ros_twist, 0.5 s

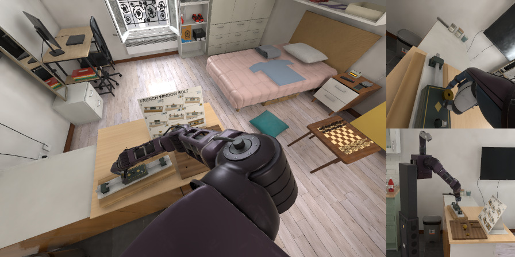R 508 45 113, -1 0 -100, 78 63 -1, 9, tips 9 24 104, 17 54 106, 6 38 53, -8 36 47, -18 35 42. Base. Head -48 55. Camera 102 -56 810, 38 -43 -82, -74 -67 0

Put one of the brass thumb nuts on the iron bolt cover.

twist: {linear: {x: -0.001, y: -0.003, z: 0.000}, angular: {x: 0.00, y: 0.00, z: -1.89}}
gripper: {position: 0.000}
thumb: {thumb_x: 0.004, thumb_y: 0.002, thumb_z: -0.002}
index: {index_x: 0.000, index_y: 0.000, index_z: 0.000}
middle: {middle_x: 0.000, middle_y: 0.000, middle_z: 0.000}
ring: {ring_x: 0.000, ring_y: 0.000, ring_z: 0.000}
little: {little_x: 0.000, little_y: 0.000, little_z: 0.000}
cmd_vel: {linear: {x: 0.000, y: 0.000}, angular: {z: 0.000}}
head: {pan: 0.00, tilt: 0.00}
